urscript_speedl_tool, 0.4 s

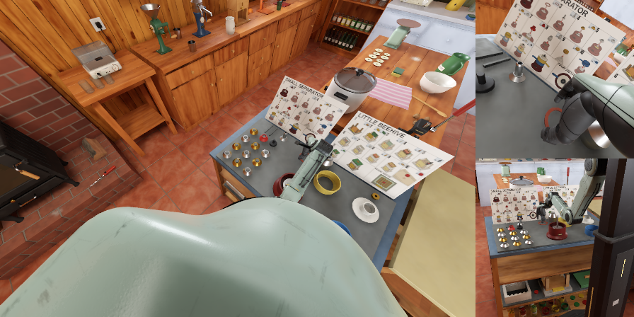R 391 792 529, -11 99 8, 55 0 84, 45, tips 20 13 148, 20 100 150, 7 53 89, -13 48 80. Base. Camera 852, 0 85 52, 100 0 0

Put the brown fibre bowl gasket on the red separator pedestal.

speedl(in_tool([-0.048, 0.013, -0.010, -0.01, 0.01, 0.07]), a=5)
rq_move(157)
set_thumb([0.000, 0.000, 0.000])
set_index([0.000, 0.000, 0.000])
set_middle([0.000, 0.000, 0.000])
set_ring([0.000, 0.000, 0.000])
set_base([0.000, 0.000, 0.000])
